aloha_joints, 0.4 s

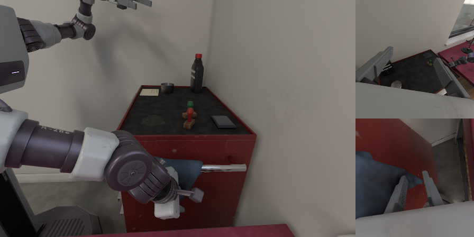R joints 76 36 -108 65 -29 9 -51, 675 -206 797, 38 40 -83, -1 -90 -44, 36. L joints 114 77 -55 114 -69 7 -81, 525 326 1385, 86 -42 -29, -49 -83 -26, 104. Torso joints 736. Camera 621 -544 1227, 9 91 -41, 100 -8 4
[1.982, 1.336, -0.962, 1.996, -1.211, 0.119, -1.414, 1.00, 1.334, 0.620, -1.883, 1.126, -0.511, 0.159, -0.883, 0.35, 0.736]

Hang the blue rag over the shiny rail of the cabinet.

[1.983, 1.336, -0.962, 1.997, -1.211, 0.119, -1.413, 1.00, 1.338, 0.629, -1.882, 1.139, -0.514, 0.156, -0.883, 0.35, 0.736]
